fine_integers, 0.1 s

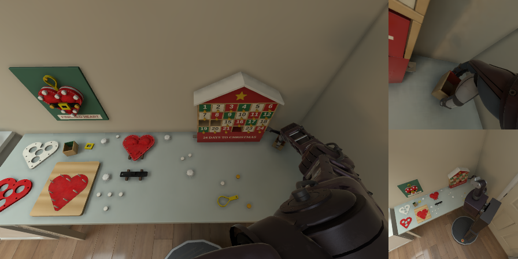R 370 -629 814, -1 0 -100, 43 -91 0, 60, tips 13 4 105, 20 77 106, 5 76 105, -9 34 55, -18 33 50. Base. Head -26 52. Camera 118 -37 1522, 56 -27 -79, -44 -90 0
37026,-62851,81373,-30642,-6838,76,6008,1278,395,10455,1996,7678,10560,543,7648,10538,-863,3432,5501,-1767,3307,4983,0,0,0,-4514,9016

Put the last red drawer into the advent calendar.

37044,-62868,81412,-30653,-6833,61,5227,1274,875,10473,1996,7278,10560,543,7148,10538,-866,3430,5494,-1735,3310,5000,14,5,2,-4488,9007
